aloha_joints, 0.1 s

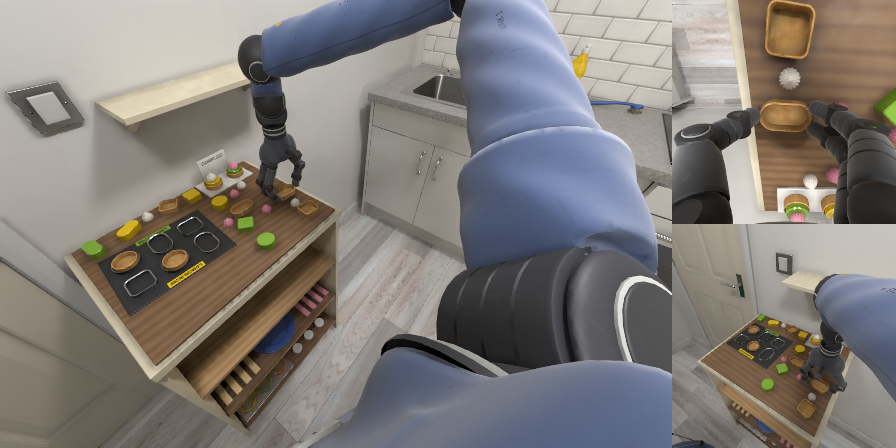R joints 121 48 -129 108 -70 14 48, 732 -362 49, 1 -1 -100, -15 99 -1, 62, tips 0 -43 176, 15 42 178, -15 43 178. Torso joints 607. Base. Camera 119 -59 565, 54 -45 -71, -64 -77 0
[2.121, 0.832, -2.251, 1.893, -1.226, 0.244, 0.832, 0.41, 0.000, -0.043, 0.176, 0.015, 0.042, 0.178, -0.015, 0.043, 0.178, 0.607, 0.000, 0.000, 0.000]

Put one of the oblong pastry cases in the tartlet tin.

[2.158, 0.805, -2.256, 1.897, -1.227, 0.281, 0.733, 0.31, 0.000, -0.032, 0.174, 0.015, 0.033, 0.177, -0.015, 0.033, 0.177, 0.605, 0.000, 0.000, 0.000]
